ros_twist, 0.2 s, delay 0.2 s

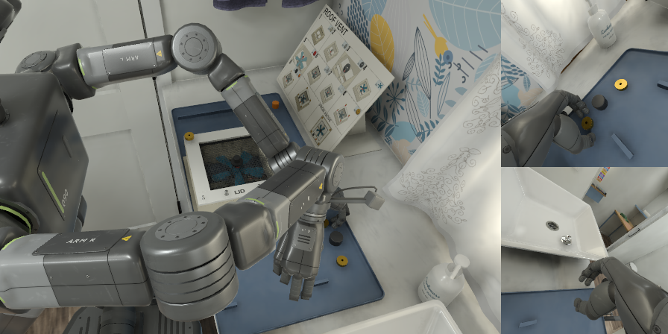R 502 -201 143, 0 0 -100, -38 -92 0, 32, tips 15 23 124, 24 70 126, 6 70 125, -10 40 66, -21 39 59. L 615 7 19, 0 0 -100, -99 13 0, 38, tips 15 -20 124, 23 -73 126, 6 -73 125, -10 -40 66, -22 -39 60. Base. Camera 354 -525 822, 9 67 -74, 99 -12 2

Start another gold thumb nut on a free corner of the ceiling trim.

right_twist: {linear: {x: 0.000, y: 0.000, z: 0.000}, angular: {x: 0.00, y: 0.00, z: 0.00}}
right_gripper: {position: 0.032}
right_thumb: {thumb_x: 0.000, thumb_y: 0.000, thumb_z: 0.000}
right_index: {index_x: 0.000, index_y: 0.000, index_z: 0.000}
right_middle: {middle_x: 0.000, middle_y: 0.000, middle_z: 0.000}
right_ring: {ring_x: 0.000, ring_y: 0.000, ring_z: 0.000}
right_little: {little_x: 0.000, little_y: 0.000, little_z: 0.000}
left_twist: {linear: {x: 0.000, y: 0.000, z: 0.000}, angular: {x: 0.00, y: 0.00, z: 0.00}}
left_gripper: {position: 0.024}
left_thumb: {thumb_x: 0.001, thumb_y: -0.010, thumb_z: 0.000}
left_index: {index_x: 0.000, index_y: 0.022, index_z: 0.000}
left_middle: {middle_x: 0.000, middle_y: 0.017, middle_z: 0.000}
left_ring: {ring_x: 0.000, ring_y: 0.000, ring_z: 0.000}
left_little: {little_x: 0.000, little_y: 0.000, little_z: 0.000}
cmd_vel: {linear: {x: 0.000, y: 0.000}, angular: {z: 0.00}}
